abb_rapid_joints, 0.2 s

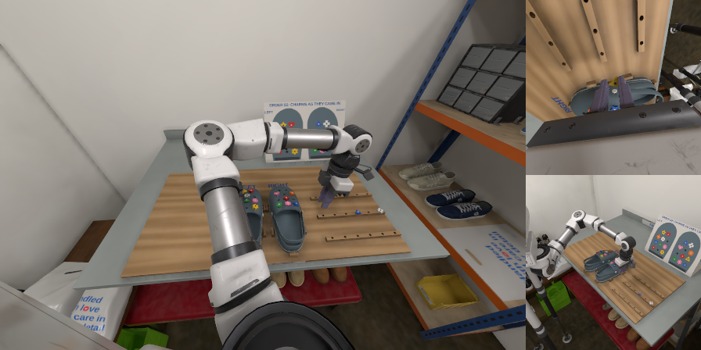R joints -46 111 92 108 67 92 7, 672 -49 117, -16 12 -98, -91 -40 10, 17. Torso joints 652. Base. Camera 250 26 571, 71 23 -66, 31 -95 0
MoveAbsJ [-45.9,110.6,92.4,107.9,66.5,92.0,6.9], vmax, fine, tool0;
g_MoveTo 17.4;
Set_torso [651.8];
Set_base [0.0,0.0,0.0];

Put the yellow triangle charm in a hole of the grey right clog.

MoveAbsJ [-49.0,111.6,93.3,103.6,66.0,97.3,14.2], vmax, fine, tool0;
g_MoveTo 0.0;
